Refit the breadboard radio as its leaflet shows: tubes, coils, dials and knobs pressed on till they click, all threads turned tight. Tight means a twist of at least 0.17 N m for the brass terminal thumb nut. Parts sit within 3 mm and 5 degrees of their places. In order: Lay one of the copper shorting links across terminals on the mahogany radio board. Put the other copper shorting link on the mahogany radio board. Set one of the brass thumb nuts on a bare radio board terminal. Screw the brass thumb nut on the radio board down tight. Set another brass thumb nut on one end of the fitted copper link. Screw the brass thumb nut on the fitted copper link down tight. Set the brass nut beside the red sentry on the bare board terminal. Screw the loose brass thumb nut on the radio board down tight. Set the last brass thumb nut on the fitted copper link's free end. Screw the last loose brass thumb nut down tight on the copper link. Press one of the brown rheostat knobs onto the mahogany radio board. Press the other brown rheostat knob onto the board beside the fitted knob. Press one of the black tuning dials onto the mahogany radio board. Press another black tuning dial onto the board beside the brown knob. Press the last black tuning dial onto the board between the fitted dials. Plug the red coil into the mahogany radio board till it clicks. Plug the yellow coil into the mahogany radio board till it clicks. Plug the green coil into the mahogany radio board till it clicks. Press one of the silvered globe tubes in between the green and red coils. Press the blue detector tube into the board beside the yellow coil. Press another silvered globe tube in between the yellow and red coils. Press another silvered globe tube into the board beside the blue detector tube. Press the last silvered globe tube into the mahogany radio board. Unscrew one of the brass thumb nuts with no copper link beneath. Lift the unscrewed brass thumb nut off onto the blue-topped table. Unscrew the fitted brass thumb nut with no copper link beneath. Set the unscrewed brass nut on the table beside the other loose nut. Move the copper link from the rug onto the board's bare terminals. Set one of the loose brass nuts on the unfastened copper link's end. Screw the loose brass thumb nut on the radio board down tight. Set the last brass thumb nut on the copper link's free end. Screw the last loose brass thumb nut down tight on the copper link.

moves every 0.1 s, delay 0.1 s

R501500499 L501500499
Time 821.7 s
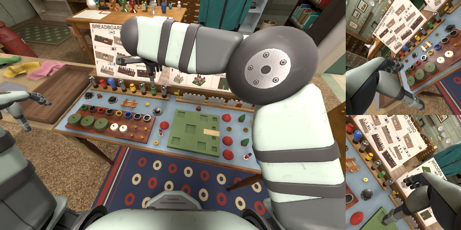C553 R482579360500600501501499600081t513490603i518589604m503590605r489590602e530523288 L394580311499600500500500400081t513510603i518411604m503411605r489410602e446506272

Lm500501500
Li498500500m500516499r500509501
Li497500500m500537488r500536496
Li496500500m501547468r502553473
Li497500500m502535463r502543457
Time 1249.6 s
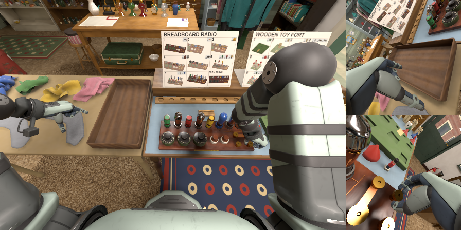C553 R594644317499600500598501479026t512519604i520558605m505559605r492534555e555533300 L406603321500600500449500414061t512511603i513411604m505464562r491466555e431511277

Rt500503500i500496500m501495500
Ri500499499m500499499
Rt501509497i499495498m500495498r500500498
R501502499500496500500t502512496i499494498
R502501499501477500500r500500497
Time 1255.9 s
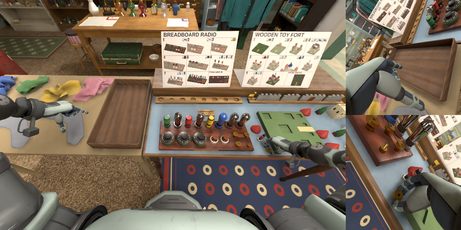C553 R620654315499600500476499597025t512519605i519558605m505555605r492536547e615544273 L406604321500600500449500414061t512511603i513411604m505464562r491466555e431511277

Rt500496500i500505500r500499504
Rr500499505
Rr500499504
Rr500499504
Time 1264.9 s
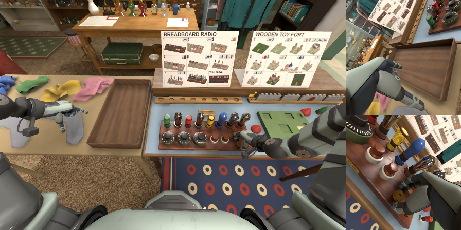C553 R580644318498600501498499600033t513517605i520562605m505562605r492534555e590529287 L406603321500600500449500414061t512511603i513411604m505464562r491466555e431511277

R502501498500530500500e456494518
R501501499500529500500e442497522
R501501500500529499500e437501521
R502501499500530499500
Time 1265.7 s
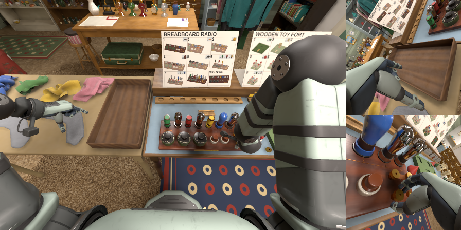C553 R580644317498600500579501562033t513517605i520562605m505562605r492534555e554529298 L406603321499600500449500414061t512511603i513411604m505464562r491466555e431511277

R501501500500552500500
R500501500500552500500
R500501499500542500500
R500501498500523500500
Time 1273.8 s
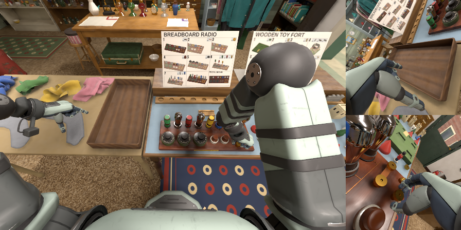C553 R580644317499600501598501480034t513516604i520562605m506562605r492534555e547533300 L406603321500600500449500414061t512511603i513411604m505464562r491466555e431511277

hold
Rt500501500m500499500
R502501499500499500500t500505500i500496500m500496500
Rt500508500i500493500m500492500
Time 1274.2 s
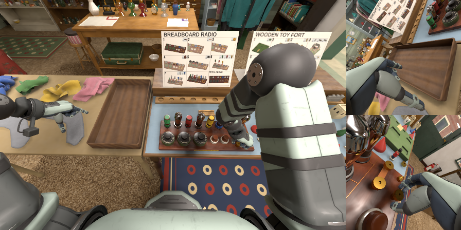C553 R580644317499600501596501474033t513517604i520562605m506562605r492534555e548533300 L406603321500600500449500414061t512511603i513411604m505464562r491466555e431511277

R501501499500499500500t500510500i500490500m500490500
Rt500502500i499500500m500499500
Rt501507498i499499500m499499499r500500499
Rt501513496i499496499m499496498r500500497
R501501499500496500500t502517494i499493498m499493497
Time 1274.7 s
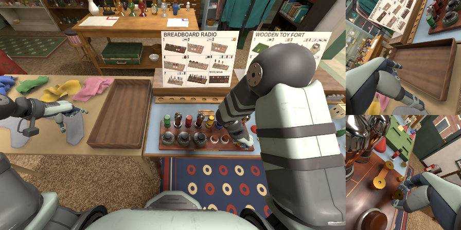C553 R580644317499600501597501475021t513523605i519557605m505556605r492534555e548533300 L406603321500600500449500414061t512511603i513411604m505464562r491466555e431511277

R502500499500478500500
R503500499500458500500t502516495i499491498m500492498r500500498
R503500500500448500500t501516495m500493498r500500498
R502500500500448500500r500500498
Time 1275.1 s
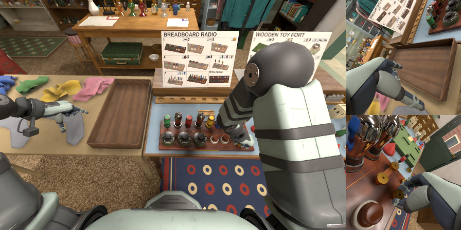C553 R580644317499600501600501506018t513525604i519556605m504554604r492534552e545532299 L406603321500600500449500414061t512511603i513411604m505464562r491466555e431511277

R502500500501453500500r500500498
R502501500501459500500
R501501500500462500500r500500498
R501501500500466500500
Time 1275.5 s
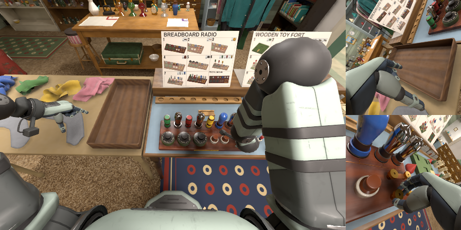C553 R580644317499600501573500568017t513525604i519556605m504553605r492534550e552530298 L406603321500600500449500414061t512511603i513411604m505464562r491466555e431511277

R501501500500468501500e558491485
R501501500500470500500t500516495i499491497r500501499e552494483
R501501500500469500500e541499486
R500501501500467500500e530503491
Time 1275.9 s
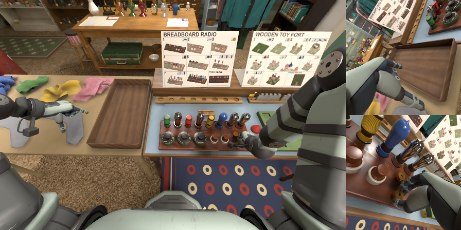C553 R580644317499600501535499594017t513525604i519556605m504553605r492534548e575527293 L406603321500600500449500414061t512511603i513411604m505464562r491466555e431511277

R500500501501466500500e520506495
R500500501501463500500m501494498r500501499
R500500501500456500500e521506492
R500500501500450501500
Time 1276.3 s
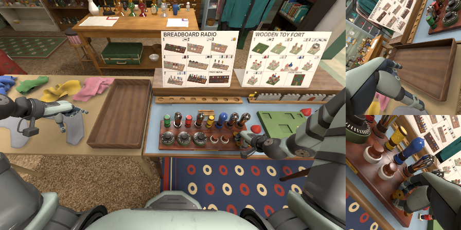C553 R580644318500600501487499599017t512524604i519555605m505553605r492535548e587530290 L406603321500600500449500414061t512511603i513411604m505464562r491466555e431511277

R499501501500446500500
R499500500500445500500
R499500500500446500500t502518494i499493498
R499501500500446500500
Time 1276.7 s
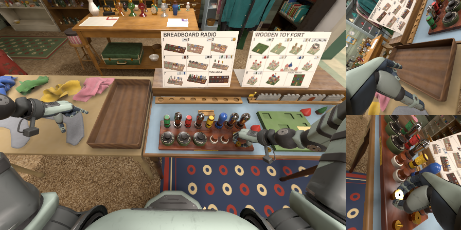C553 R580644318499600502423498564017t512524604i519555605m505553605r492536547e592534290 L406603321500600500449500414061t512511603i513411604m505464562r491466555e431511277

R499501500500446500500
R499501499499446500500
R499501499499447499500
R499501499500446499500
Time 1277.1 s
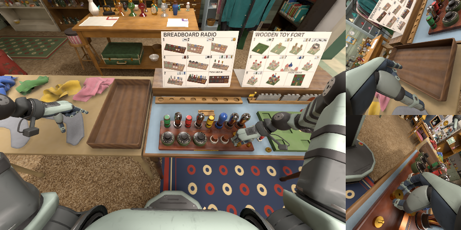C553 R580644318499600502400499491017t512524604i519555605m505553605r492536547e587541297 L406603321500600500449500414061t512511603i513411604m505464562r491466555e431511277

R500501498500447500500
R500501498499447500500
R500501498499447499500
R500501498500455499500
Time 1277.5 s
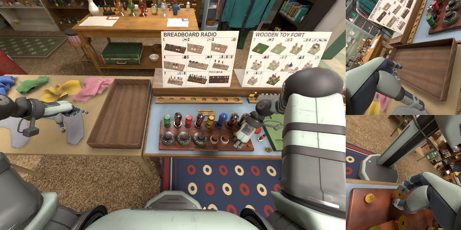C553 R580644318498600501436500423017t512524604i519555605m505553605r492536547e572547305 L406603321499600500449500414061t512511603i513411604m505464562r491466555e431511277

R500500498500475500500
R501501499
hold
hold
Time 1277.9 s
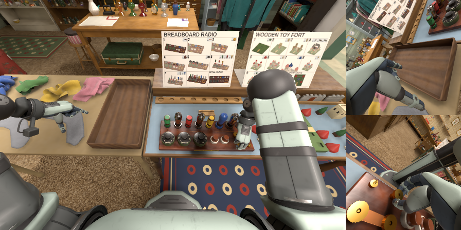C553 R580644317499600501474500404017t513524604i519555605m505553605r492536547e558550308 L406604321500600500449500414061t512511603i513411604m505464562r491466555e431511277

R501501498501502500500t501510497i499495498m500497498
R501501498500504500500t500502500i500499500m500499500
R501501499500507500500t500499500i500501500m500501500
R501501499500513500500
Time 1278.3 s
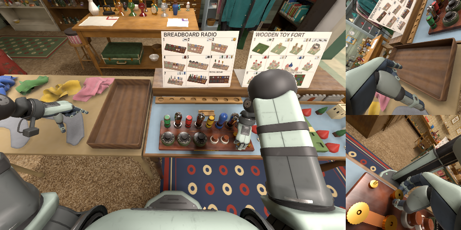C553 R580644317499600501471501404019t512523604i519555605m505553605r492536547e559550308 L406604321500600500449500414061t512511603i513411604m505464562r491466555e431511277

R502501500500528500500t501500500i500502500m500501500
R502501500500543500500m500501500
R502501500501551501500t501497500i500504500m500504500
R501501499501553501500t500495500i500505500m500508500r500499503
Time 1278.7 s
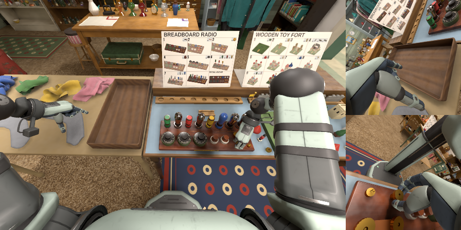C553 R580644318499600501437500422022t512522604i520557605m506555605r492536547e572547305 L406604321500600500449500414061t512511603i513411604m505464562r491466555e431511277

R501500499500553501500m500506500r500498505
R501500500500552501500i500502500r500498506
R502501500500552500500r500499505
R502501499500552500500
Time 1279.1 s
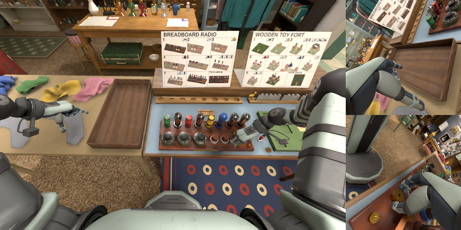C553 R580644318499600501400499498032t512517604i520562605m506562605r492533552e589539295 L406603321500600500449500414061t512511603i513411604m505464562r491466555e431511277

R501501499500552500500r500500502
R502501499501552500500
R502501499501551500500
R502501499500552500500e494487494
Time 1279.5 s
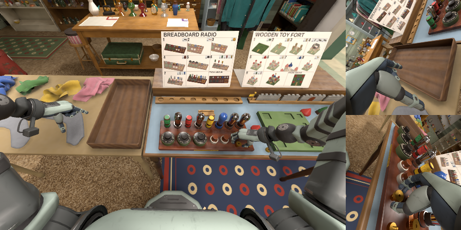C553 R580644318499600501420499560033t512517604i520562605m506562605r492533555e593534290 L406603321500600500449500414061t512511603i513411604m505464562r491466555e431511277

R501501499500552500500
R501500499501551500500
R501500498501544500500
R501501499500535500500e469491510
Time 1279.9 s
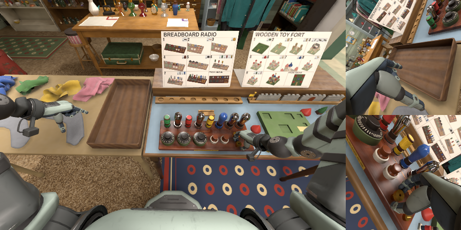C553 R580644318499600501484499599033t512517604i520562605m506562605r492533555e589530289 L406603321500600500449500414061t512511603i513411604m505464562r491466555e431511277

R502502499500532500500e469492508
R502501499500530500500e461494511
R502500499500529500500
R501500499500529500500
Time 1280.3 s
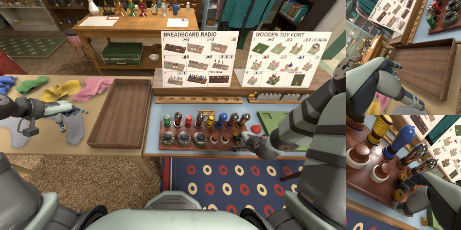C553 R580644317498600501532500595033t512517604i520562605m506562605r492533555e576527293 L406603321499600500449500414061t512511603i513411604m505464562r491466555e431511277

R501501499500529500500
R501501500500534500500
R502501500500539500500
R501501499500544499500e473504499
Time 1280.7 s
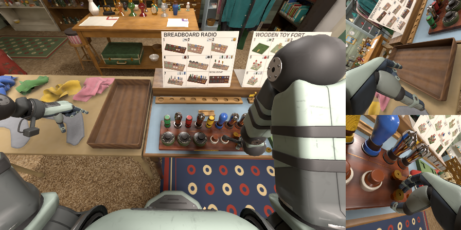C553 R580644317498600500569501573033t512517604i520562605m506562605r492533555e552529298 L406604321500600500449500414061t512511603i513411604m505464562r491466555e431511277

R501501499500548499500
R501501499501552500500
R500501499501553500500
R500501499500543500500
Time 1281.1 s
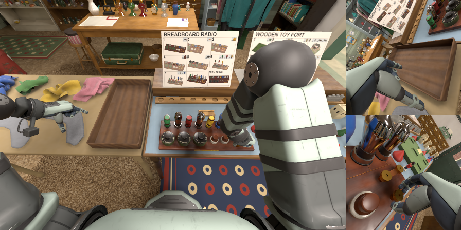C553 R580644317499600501599501513033t512517604i520562605m506562605r492533555e545531298 L406603321500600500449500414061t512511603i513411604m505464562r491466555e431511277

R501501499499522500500
R501501499500507501500
hold
hold
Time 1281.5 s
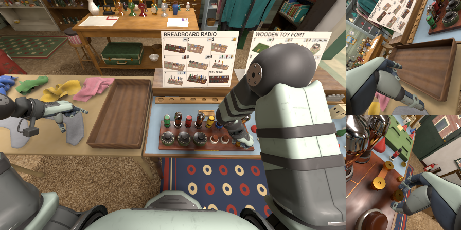C553 R580644317499600501596501473033t512517604i520562605m506562605r492533555e548533300 L406603321500600500449500414061t512511603i513411604m505464562r491466555e431511277

R501501499500499500500t500503500i500498500m500497500
R502501499500498500500t500507500i500495500m500494500
Rt500510500i500491500m500491500
R501501499t500505500i500491500m500495500
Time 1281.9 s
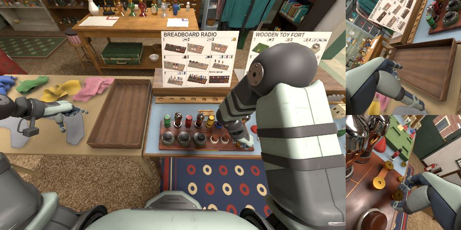C553 R580644317499600501597501475025t512521605i520559605m506558605r492533555e548533300 L406603321500600500449500414061t512511603i513411604m505464562r491466555e431511277

Rt500499500i500496500m500495500
R501501499t501504499i500499500m500499500
Rt501512497i499497499m500496499r500501499
R501501499500496500500t502519494i499493498m499494497r500500497
R501501499500478500500t502519494i499492497m499492496
